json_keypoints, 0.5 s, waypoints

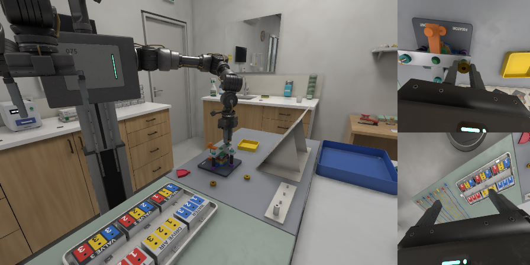R 459 -140 387, 0 0 -100, 0 100 0, 110. L 391 511 114, 0 0 -100, -16 99 0, 27. Camera 1003 -117 465, -76 55 -33, 60 80 -3
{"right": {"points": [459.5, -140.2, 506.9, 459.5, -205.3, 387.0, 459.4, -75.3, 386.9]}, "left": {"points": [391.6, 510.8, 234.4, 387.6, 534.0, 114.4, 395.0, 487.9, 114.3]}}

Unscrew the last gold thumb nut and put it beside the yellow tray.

{"right": {"points": [459.5, -140.4, 506.8, 459.5, -205.5, 386.9, 459.4, -75.5, 386.8]}, "left": {"points": [392.0, 511.0, 234.0, 383.5, 541.0, 114.1, 399.8, 481.5, 113.9]}}
